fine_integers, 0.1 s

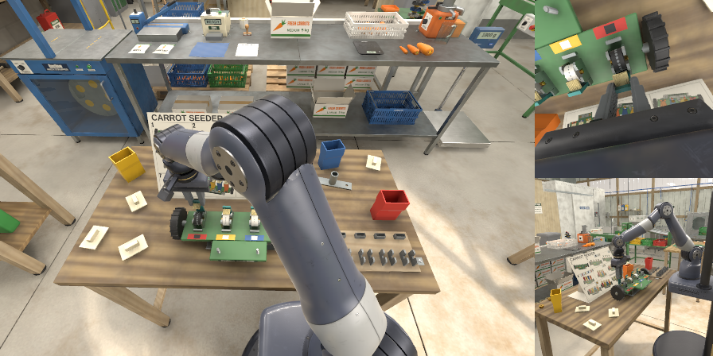R 417 379 134, 0 -1 -100, -1 100 -1, 23. Base. Camera 18 158 716, 65 2 -76, 4 -100 0
41741,37852,13358,157,-31374,104,2257,0,0,0

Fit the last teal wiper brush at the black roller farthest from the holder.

41710,37841,12292,262,-31297,122,0,2,-8,-4
